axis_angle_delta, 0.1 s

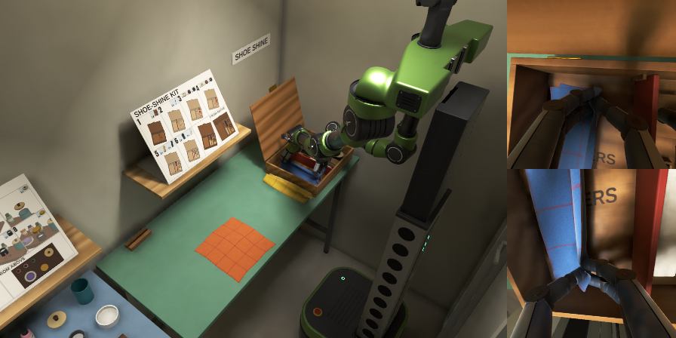R 411 -153 889, 0 17 -99, 1 -99 -17, 0, tips 0 -14 142, 12 -4 144, -12 -1 142. L 606 -143 888, 34 17 -93, 2 -98 -17, 0, tips 0 8 146, 12 -4 148, -12 -3 147. Base. Camera -288 1229 2240, 47 -59 -66, -78 -63 0

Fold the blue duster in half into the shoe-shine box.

right position: 0.0 -0.1 -0.2; rotation: -0.92 -0.33 0.22 0.1; thumb: 0.0 1.8 -0.8; index: 0.0 -1.6 -0.9; middle: 0.0 -0.8 -0.4
left position: 0.0 -0.1 -0.1; thumb: 0.0 -2.7 -1.6; index: 0.0 2.4 -1.4; middle: 0.0 2.2 -1.2
